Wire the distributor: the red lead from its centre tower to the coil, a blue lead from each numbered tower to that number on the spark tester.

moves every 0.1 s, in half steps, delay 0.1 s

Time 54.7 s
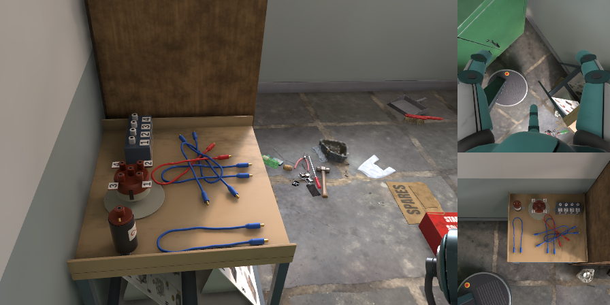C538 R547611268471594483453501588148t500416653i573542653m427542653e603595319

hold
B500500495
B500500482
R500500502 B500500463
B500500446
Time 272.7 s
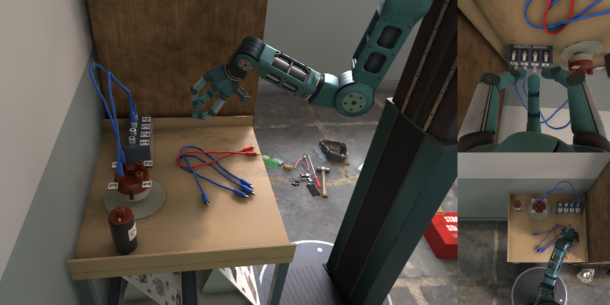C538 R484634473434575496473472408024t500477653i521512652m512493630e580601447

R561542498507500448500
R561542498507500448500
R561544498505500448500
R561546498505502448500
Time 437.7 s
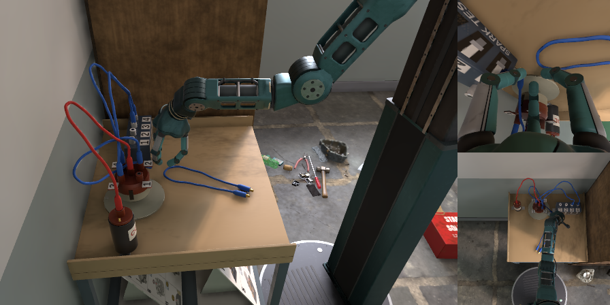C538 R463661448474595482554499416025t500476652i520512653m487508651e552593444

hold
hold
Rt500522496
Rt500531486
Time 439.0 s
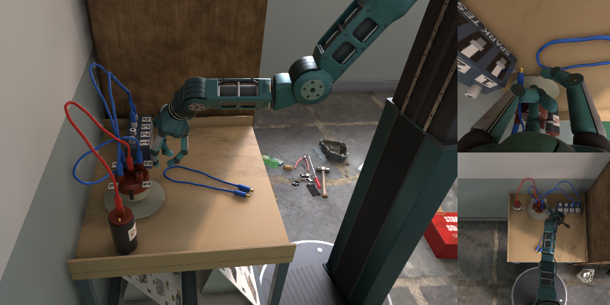C538 R463661448474595482554499416033t500529606i520512653m480512653e552593444

hold
R500500500498504500500
R500500500494508501500
R500498500490514503500t500500501
R500498500486522502500t500501501
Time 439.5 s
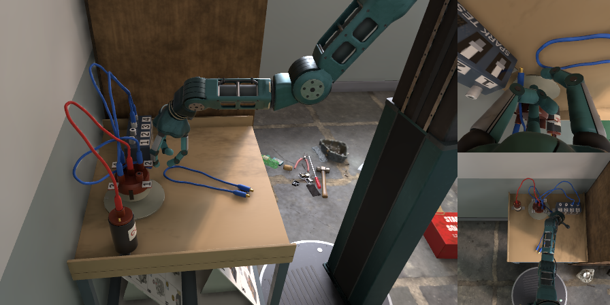C538 R463661448474595481552498415033t500529604i520512653m480512653e552593444

R498498498481532504500t500501502
R496498497479538503500
R496496497477544505500
R496496497477546505500t500500501
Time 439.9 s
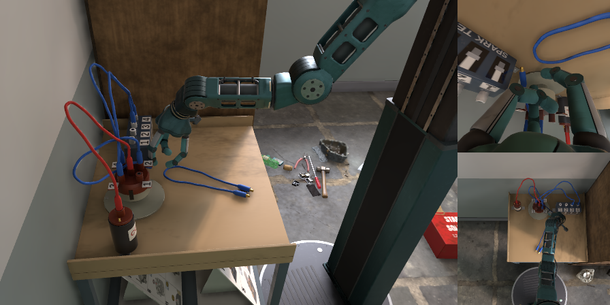C538 R462660447467591476534488407034t500530606i520512653m480512653e552593444

R498496498477546505500
R498496498479548505500
R496496497481548505500
R497496495483548506500
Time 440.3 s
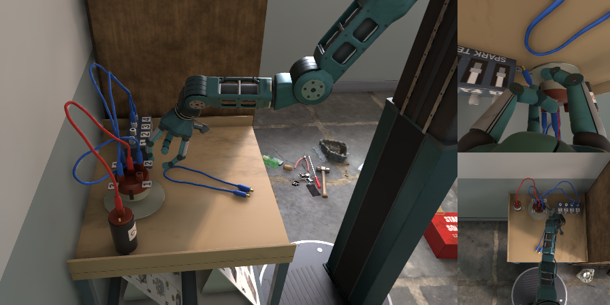C538 R461659447455586475503473404034t500530607i520512653m480512653e553593444

R497494494485550506500
R497496494485550506500
R497496495487548506500
R497496495489546507500
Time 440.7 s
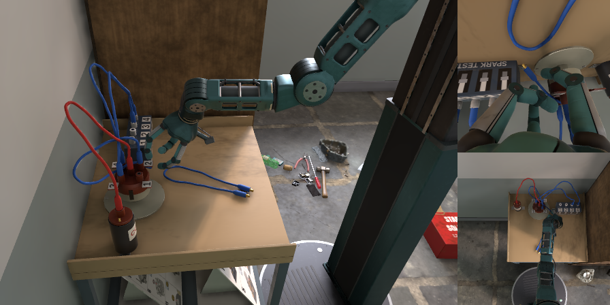C538 R460658446444581483472462412034t500529607i520512653m480512653e553593443

R497496495491540505500
R496496497494532503500
R496498497496522501500
R498500498498514502500
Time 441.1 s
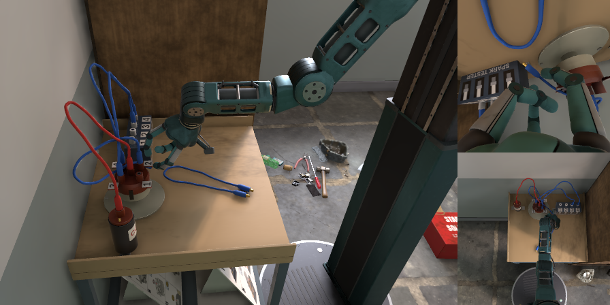C538 R459657446438578495450455426034t500530607i520512653m480512653e551592441

hold
hold
hold
R498504500500502502500
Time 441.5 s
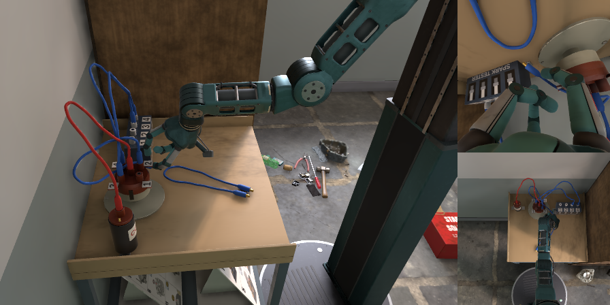C538 R459657446437577499446454430034t500529607i520512653m480512653e551592440

R494510499499504504500
R488516500499506504500
R486520500499506506500
R486522500499506506500
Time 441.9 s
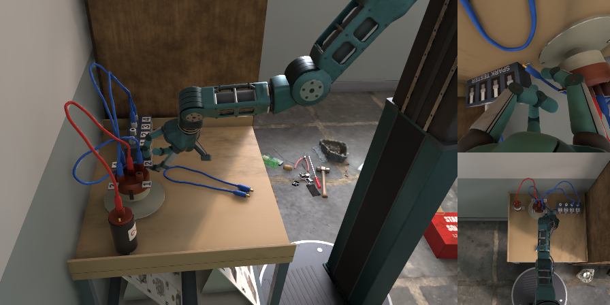C538 R457659446435576500444453432034t500530607i520512653m480512653e549591440

R488520498499506506500
R490516499
R494514499499504504500
R496508499
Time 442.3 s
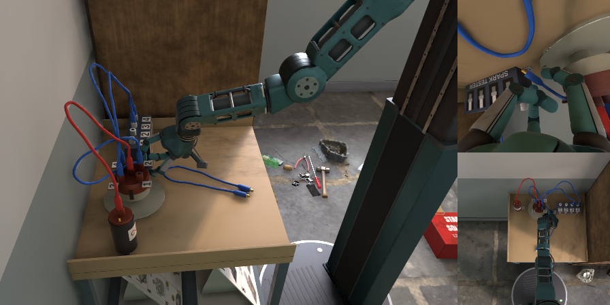C538 R455664446432574502444450434034t500530607i520512653m480512653e546589439

hold
R500500500
hold
hold
R500498502
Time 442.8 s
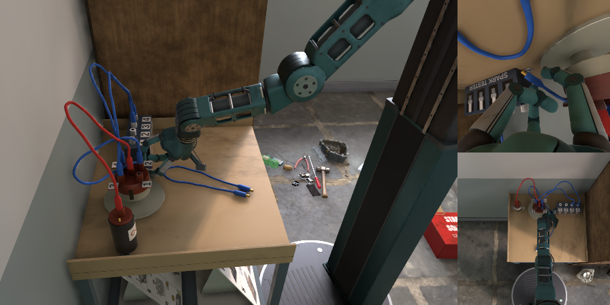C538 R455664446432573503444450434034t500529607i520512653m480512653e545589439

R499498504
hold
hold
hold
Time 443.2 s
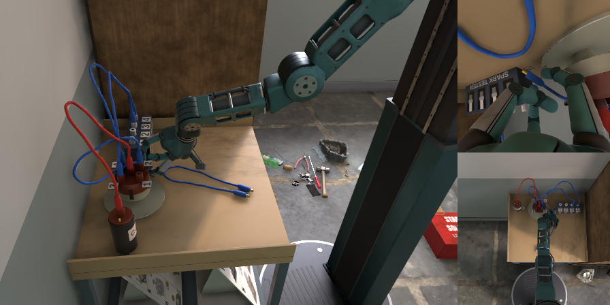C538 R455664446432573503444450434034t500530607i520512653m480512653e545589439

hold
Ri491495500m509495500
Ri481489490m519489490
Ri481489490m519489490
Ri482489488m518489488
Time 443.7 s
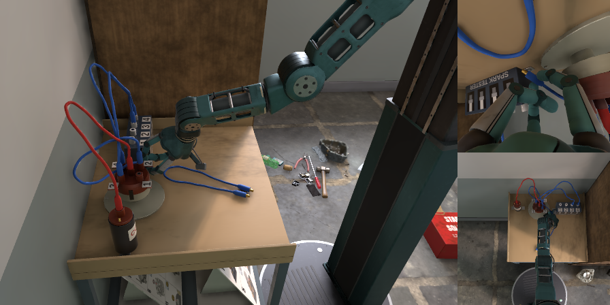C538 R455664446432573503444450434022t500530607i512507651m488507651e545589439

Ri482490488m518490488
hold
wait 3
R504496501
R506494501500502502500
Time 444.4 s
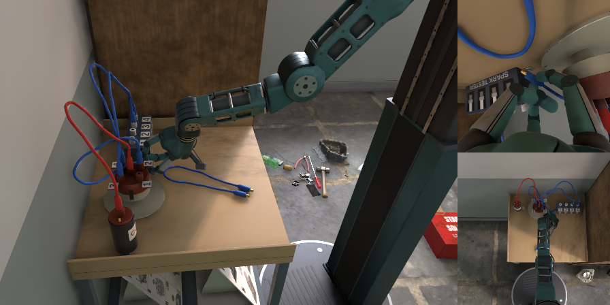C538 R455664446432573503444450434021t500530607i512507650m488507650e545589439

R512488500497504504500
R516480500495504505500
R522472501491508509500
R522464505486514514500
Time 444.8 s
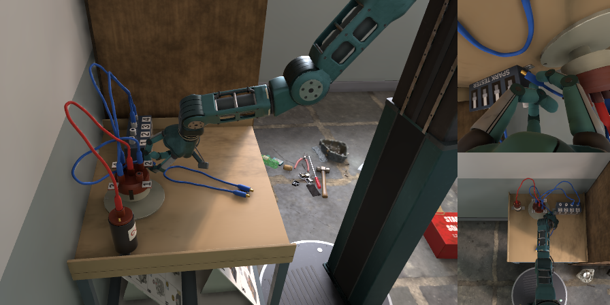C538 R457661446430572503443448436021t500529607i512507650m488507650e550592440

R517458508481520522500
R511456512476524525500
R504456515474526529500
R497458520472528530500
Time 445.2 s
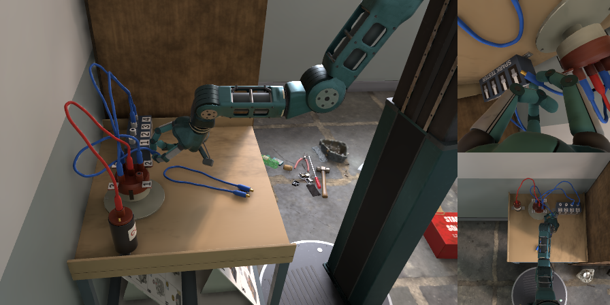C538 R460653448422562504444433451021t500530607i512507650m488507650e561597442

R491460523472528530500
R486460526472528528500
R485464522474524527500
R487472520479520521500
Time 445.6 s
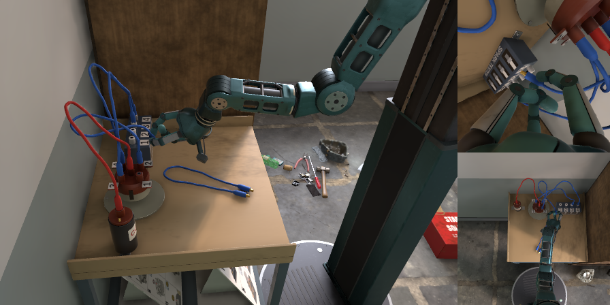C538 R458644452412546510453415477021t500529607i512507650m488507650e567599443

R490480513486514516500
R493486509491510509500
R497494504495504505500
hold
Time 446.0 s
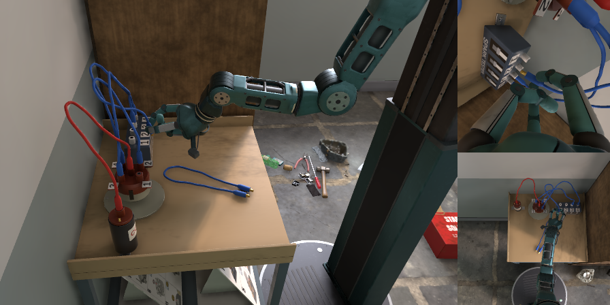C538 R456639455409537516461408492021t500530607i512507650m488507650e568600444

hold
hold
hold
hold
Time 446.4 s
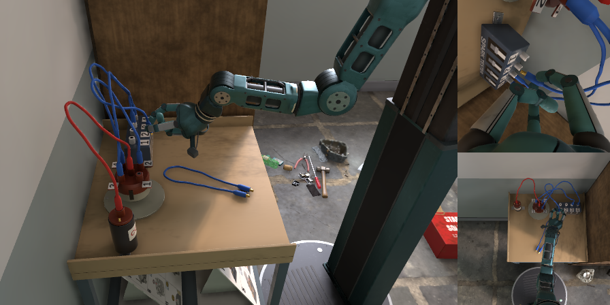C538 R456639456408536516462408493021t500530607i512507650m488507650e568600444

R495500503500500502500
R491500509497502504500
R481498518495504509500
R472498525492504513500
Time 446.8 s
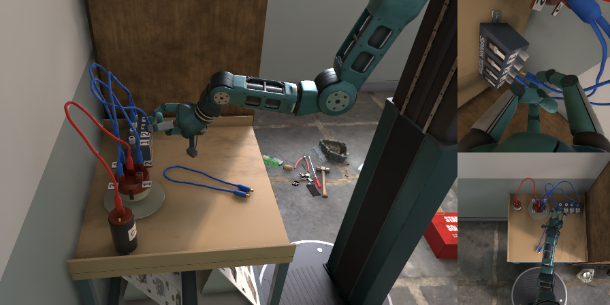C538 R455639456408535516463407493021t500529607i512507650m488507650e568600445

R463498531492506517500
R459500535491508519500
R459502533491508519500
R464506527492506515500
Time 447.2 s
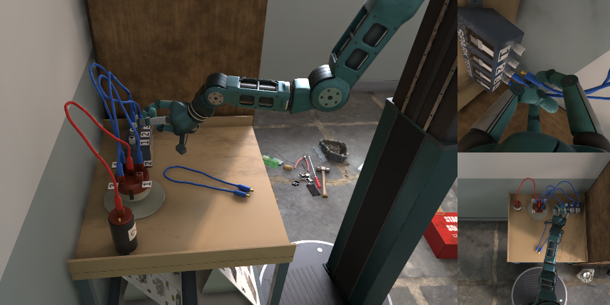C538 R448638462405525518474403500021t500530607i512507650m488507650e563598446

R471508518495504509500
R478510511
R485510506
R490506503
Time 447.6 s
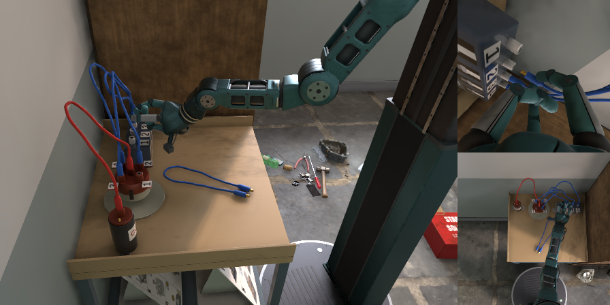C538 R442640467404519520481402504021t500529607i512507650m488507650e557596448

hold
hold
hold
hold
R502502500497500495500
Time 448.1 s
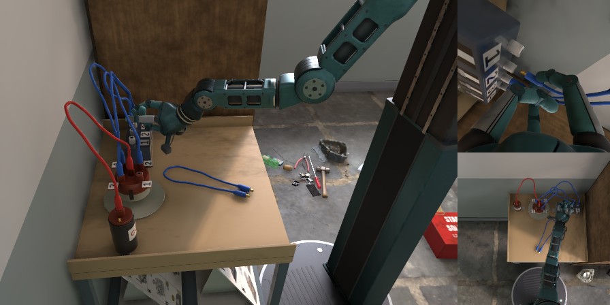C538 R440641467404519520481402504021t500530607i512507650m488507650e556595449

R502506502493500491500
R502510502493500489500
R502514502493502491500
R502514500497502494500
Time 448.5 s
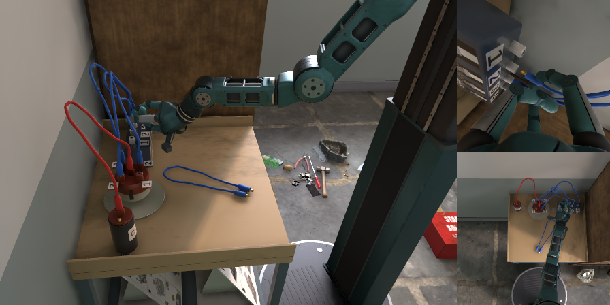C538 R441642467405524520477403507021t500530607i512507650m488507650e555594449

R500512500
hold
hold
hold
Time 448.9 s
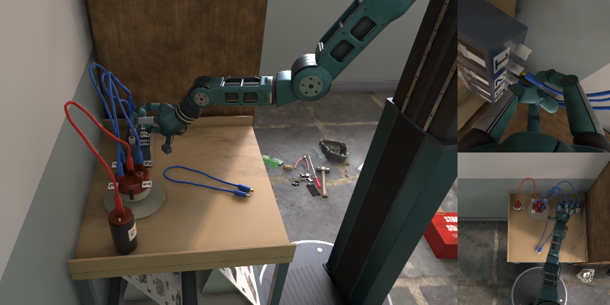C538 R441644467406527520474404509021t500530607i512507650m488507650e553594449

hold
R500506500
R502508500
R502510500
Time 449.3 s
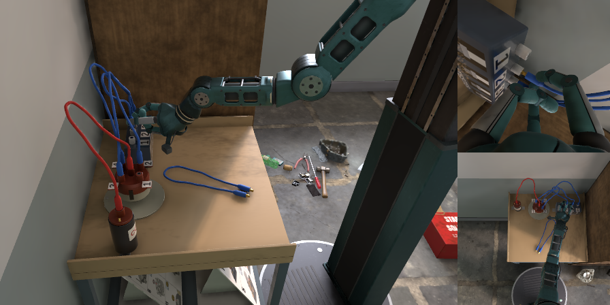C538 R441644467406527520474404509021t500530607i512507650m488507650e553594449

R502512500
R502514500
hold
hold
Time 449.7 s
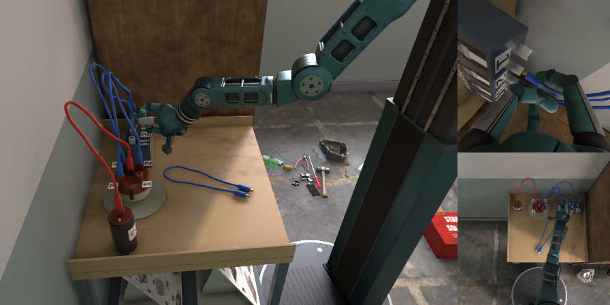C538 R441644467406526520475404508021t500529607i512507650m488507650e553593449

R502516500t500500499
hold
R502518500
R502520500
R500518500t500500501
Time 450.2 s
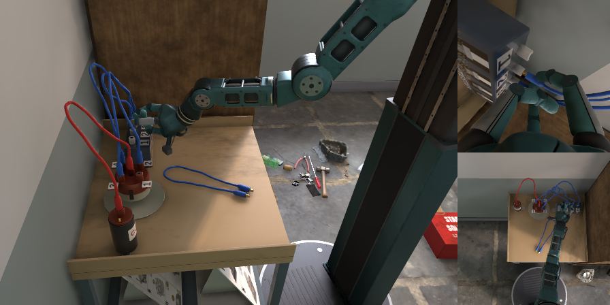C538 R441645467406526520475404508021t500530606i512507650m488507650e553593449

R500516500
R502518500
hold
R504520501
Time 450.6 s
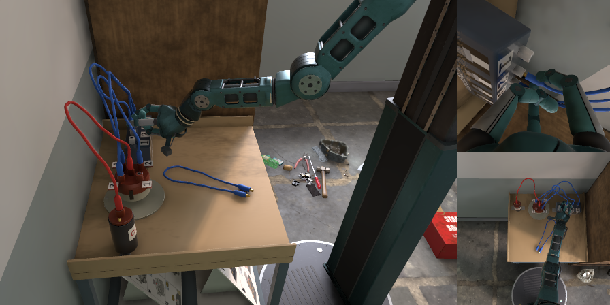C538 R441645468405526520476403508021t500530607i512507650m488507650e553593449

R504522501
hold
R504522499
hold
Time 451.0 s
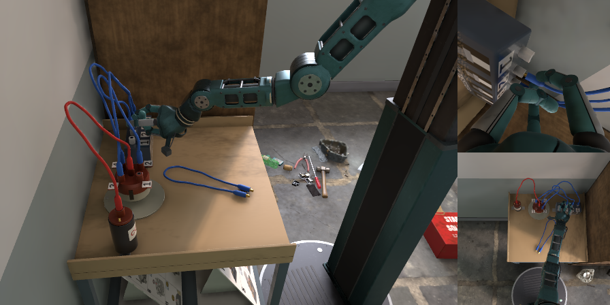C538 R440645468405525520476403508022t500530607i512507650m488507650e552593449

hold
R506522501
hold
hold
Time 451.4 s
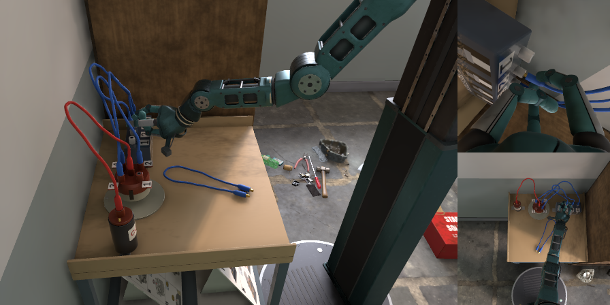C538 R440646467405525520476403508022t500530607i512507650m488507650e552593449

hold
R506522501
R506524501t500500499
hold
R504522501499500496500
